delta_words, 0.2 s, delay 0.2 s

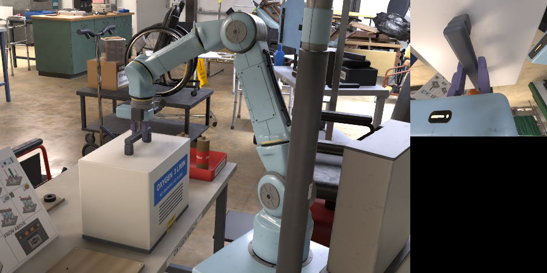R -170 441 1275, 0 100 0, 95 0 -32, 21. Base. Camera 735, 1 32 95, 100 -4 0

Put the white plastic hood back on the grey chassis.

R right 0 open 28
